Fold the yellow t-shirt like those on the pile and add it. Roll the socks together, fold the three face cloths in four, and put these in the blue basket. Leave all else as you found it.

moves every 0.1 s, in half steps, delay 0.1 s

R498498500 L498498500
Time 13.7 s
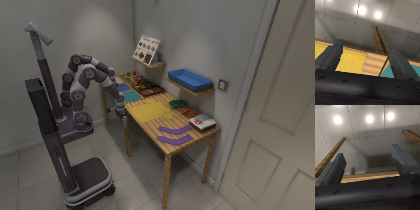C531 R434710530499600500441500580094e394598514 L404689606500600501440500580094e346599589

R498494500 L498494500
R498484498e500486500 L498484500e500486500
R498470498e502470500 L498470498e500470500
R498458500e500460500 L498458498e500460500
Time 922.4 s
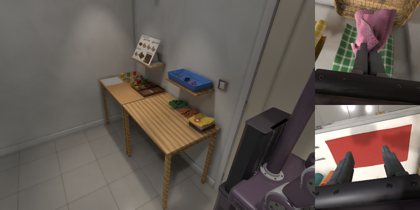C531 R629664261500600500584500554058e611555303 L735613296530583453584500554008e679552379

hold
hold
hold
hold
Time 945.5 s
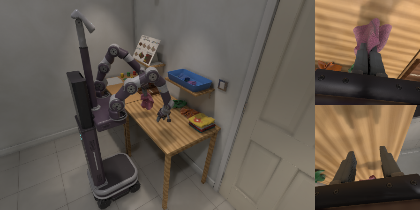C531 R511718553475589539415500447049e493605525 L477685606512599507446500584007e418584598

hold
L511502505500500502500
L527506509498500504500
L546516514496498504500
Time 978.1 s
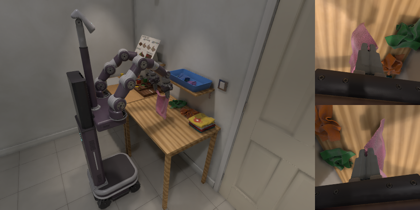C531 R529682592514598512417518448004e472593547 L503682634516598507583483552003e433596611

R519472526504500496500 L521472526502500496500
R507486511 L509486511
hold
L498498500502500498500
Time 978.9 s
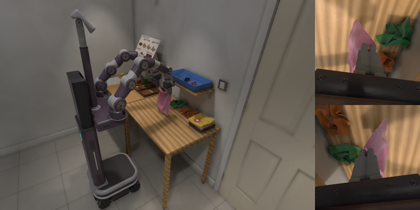C531 R533677597516598513417520448004e474595549 L507677639519598508583480552003e434597613

hold
hold
L500498498
hold
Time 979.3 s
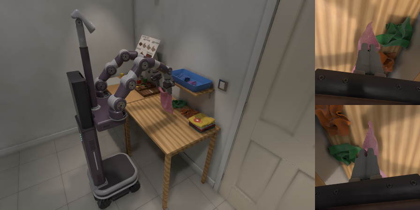C531 R533677597516598514417521448004e474595549 L507677639519598508583480552003e434597613

L498498498
hold
hold
hold
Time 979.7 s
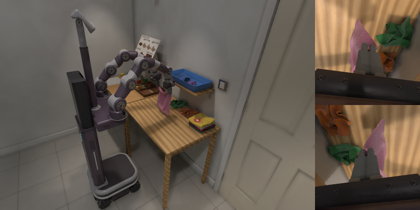C531 R533677597516598514417521448004e474595549 L507677639519598508583480552003e435597613

hold
hold
hold
hold
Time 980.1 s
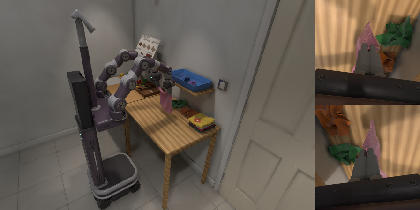C531 R533677597516598514417521448004e474595549 L507677639519598508583480552003e435597613

hold
hold
hold
hold
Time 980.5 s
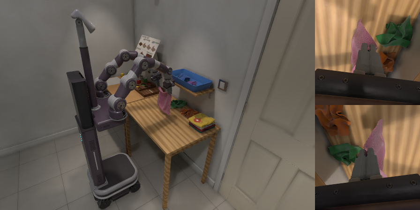C531 R533677597516598514417521448004e474595549 L507677639519598508583480552003e435597613

hold
hold
hold
hold
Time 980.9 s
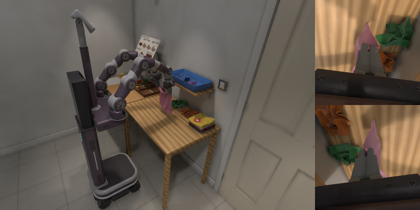C531 R533677597516598514417521448004e474595549 L507677639519598508583480552003e435597613

hold
hold
hold
hold
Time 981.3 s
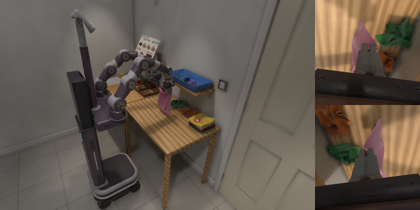C531 R533677597516598514417521448004e474595549 L507677639519598508583480552003e435597613

hold
hold
hold
hold
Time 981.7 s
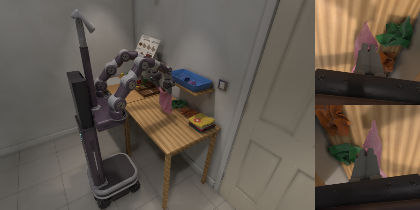C531 R533677597516598514417521448004e474595549 L507677639519598508583480552003e435597613

hold
hold
hold
hold
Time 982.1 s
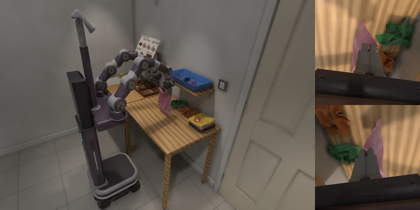C531 R533677597516598514417521448004e474595549 L507677639519598508583480552003e435597613

hold
hold
hold
R496510498 L494508503
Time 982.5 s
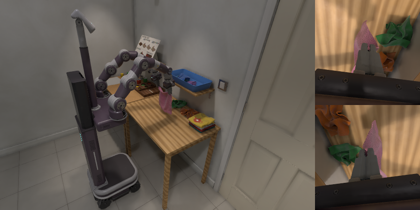C531 R533677597516598514417521448004e474595549 L507677639519598508583480552003e435597613

R496524500500498500500 L489520509500498500500
R494540501500498502500 L485536514498498502500
R492554501498498504500 L481550516496498502500
R487558495 L479556506496498502500
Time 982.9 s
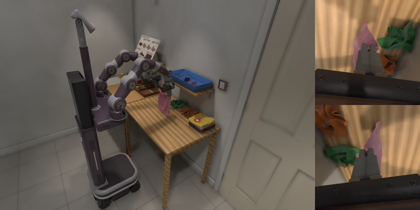C531 R532684597514598513417519447004e475596550 L505683641517598507583481553003e435598615

R481556490498500502500 L478556496498500502500
R470552483498500502500 L470552485498500504500
R464550478498500504500 L461550476498500504500
R461548474498500504500 L457550472498500504500
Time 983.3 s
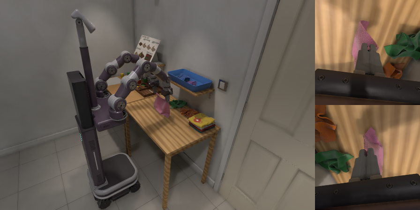C531 R528697595511599511417516446004e477600552 L499696640514599505583485553003e437601616

R459548472 L457548472
R459548472498500502500 L459548472496500504500
R461548474496500504500 L459546474496500504500
R459548474497500506500 L459546474496500504500
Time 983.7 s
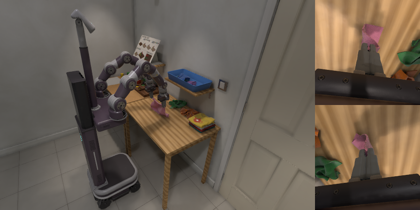C531 R519708589509599510417513446004e477600553 L491707634512599503584488553003e437602615

R459548474496500504500 L459546474496500504500
R459544472496500504500 L457544474496498504500
R457544472496500504500 L455544472496498504500
R455544472496500504500 L455542472498500504500
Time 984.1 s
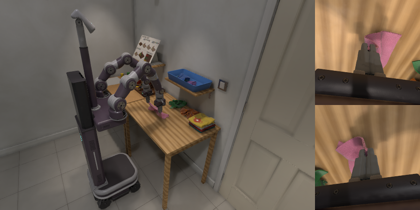C531 R510719583505600507416508446004e478603554 L482718629509600501584492554003e438604615

R455542472496500504500 L455540472499500506500
R455540470496500504500 L453540471497500506500
R455540470497500506500e513518513 L453540471496500504500e504510500
R453536469e511510507 L453536471496500504500e512516499
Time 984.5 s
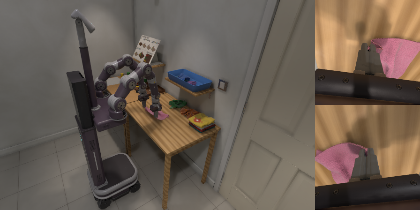C531 R501729577502600505416504446004e479606556 L472727622505600499584496554003e440607614

R451534469498500504500e505518510 L451532469497500506500
R448528467e498516504 L448526467
R450520467498500502500 L449520469
R459512474 L457512476
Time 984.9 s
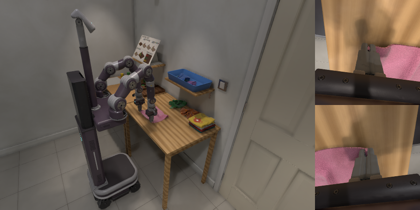C531 R490736570499600504416502446004e480610558 L462734616502600498584499554003e442610612

R472508481 L472504483
R485504489 L485502491
hold
L500500500
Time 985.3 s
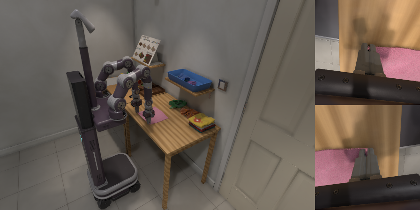C531 R486737567499600504416501446004e476611556 L457736613502600498584499554003e440611610

hold
hold
R498486500 L500486500
R502474502498500502500 L502474502
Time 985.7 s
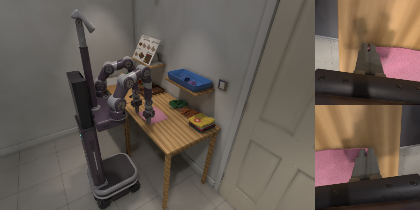C531 R486737567499600504416501446004e476611556 L457736613502600498584499554003e440611610

R509460505 L509460507498500502500
R515450511498500502500 L517450512
R526448516 L526448518
R536452519 L536452522
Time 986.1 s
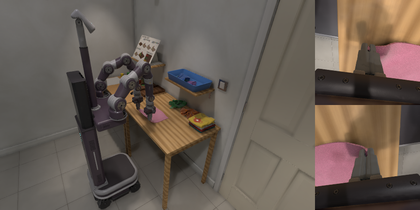C531 R489727570498600503416500446004e477603556 L460726615502600497584500554003e437604610

R545460526 L545462528
R549470529 L549470531
R551478531 L552480533
R552486533 L554486533
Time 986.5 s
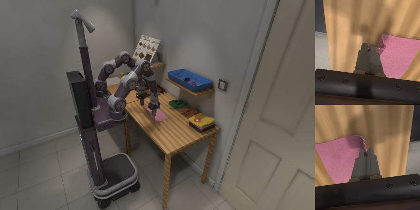C531 R499720575497600502416499446004e476600554 L470719621501600497584501554003e436601612

R554494535 L554496535
R554504533 L554506535
R553512531 L552514533
R549520531 L551518531500500498500
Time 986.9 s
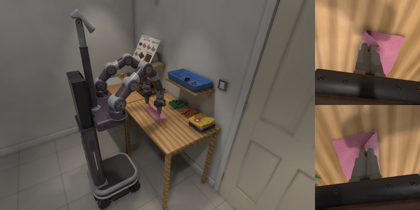C531 R511720583497600502416499446004e480604555 L482719629501600497584501554003e440606616

R545528530 L547530529
R541538526 L541540526
R532550519 L532550521
R521552514 L521552514
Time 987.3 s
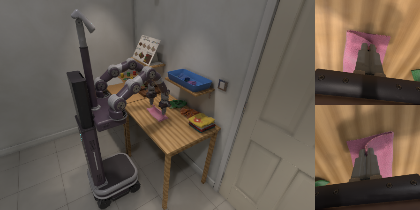C531 R521727589497600502416499446004e486615559 L492726635501600497584501554003e446617620

R511542507 L511542507
R502530502 L504530502
R500516500 L500516500
hold
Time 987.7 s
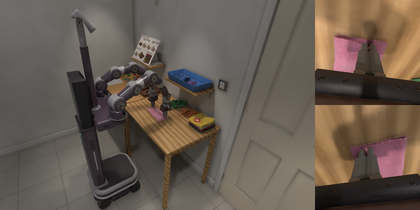C531 R523736590498600502416499446004e490624562 L495735637501600497584500554003e450626622

R498498498
hold
L498498500
R498500498 L499498506
L499500510
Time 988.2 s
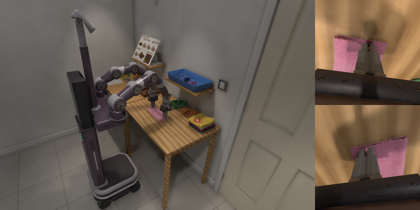C531 R524736590498600503416500446004e490624562 L495735637502600497584500554003e450626622

R500500498 L499500510
R500500498500500500510 L499500508500502500510
R504500500500500500509 L501500508
R506500501500500500515 L505498508500500500510
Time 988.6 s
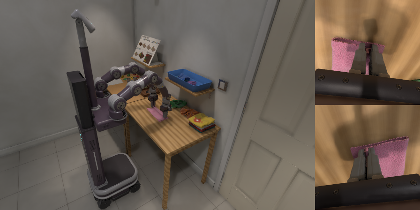C531 R524736590498600503416500446014e490624562 L496735640502600497585500553013e450627623

R507498505 L507498505
R507498505 L506500503
R504500504 L504500502
R504500502 L504498502
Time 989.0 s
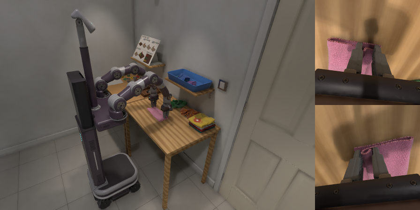C531 R526737591498600503416499446023e491626562 L497735641502600496585500553022e451629624

R508498503 L509500505
R513498509 L513500509
R515500513 L517500510
R517498510 L517498510
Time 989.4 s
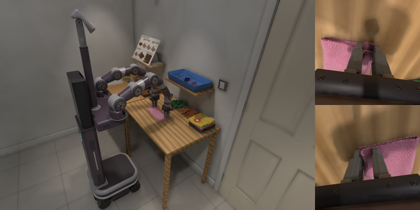C531 R528737593498600503416499446023e492628562 L500736642502600497585500553022e452631624

R515496509 L515496511
R511492509 L511492509500500500503
R507484505 L507484505
R502476502500500500505 L502476502500500500503
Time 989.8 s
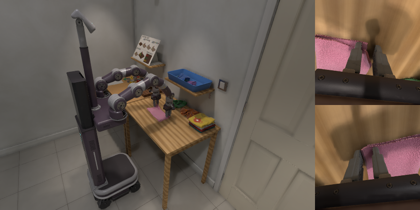C531 R531736595498600503416499446023e492630563 L503735645501600496585501553025e452634625

R498464498 L498464498
R491458493500500500509 L491456495502500500504
R483456490 L483458490
R479462486 L479464486500500500500
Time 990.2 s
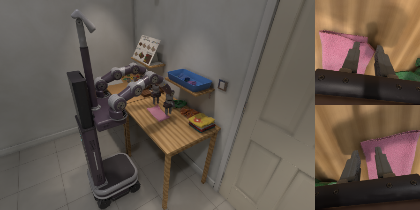C531 R531728595498600503416500446032e491625562 L502727644502600497584500554032e451628624

R485478491500500500500 L485478489
R494492497 L494490497
hold
hold
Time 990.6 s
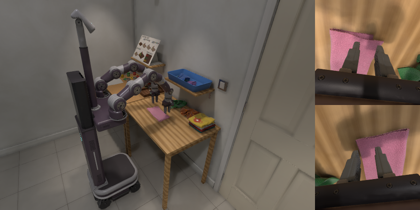C531 R528725593498600503416500446032e489620560 L500723643502600497584500554032e449623623

R500496496500504500500 L500498498500494500500
R501494492500510500503 L502498498500488500500
R502490484500520500500 L504498498500478500500
R504488480498526500500 L506500497500468498503
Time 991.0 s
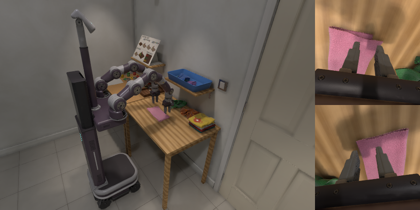C531 R529724592498600503413500451035e489619560 L501723642502600497581500559032e449623623

R506488477498528500500 L508500497500464498500
R506488477498530498504 L508500499500464500500
R506488477498530498500 L506500499500464500500
R506490477498528500503 L506500497500464498500
